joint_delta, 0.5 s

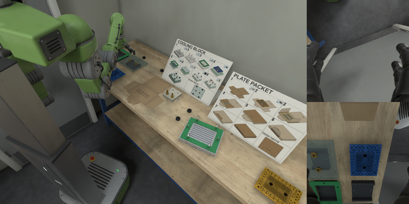R joints -20 19 68 24 121 147 -20, 570 -23 180, -1 -1 -100, -94 34 1, 126, tips 19 -96 131, 18 95 133, -18 95 133, -18 -96 133. L joints 80 -3 -4 123 66 -155 -59, 134 490 -9, 0 0 -100, -70 71 0, 126, tips 18 74 147, 18 -74 147, -18 -74 147, -18 74 147. Torso joints 749. Base. Camera -305 -644 832, 64 28 -71, 41 -91 0

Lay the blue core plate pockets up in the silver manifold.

R410637292543559425670500t500500500i500501499m500501500r500500500 L500499500501501499500500 B500500500
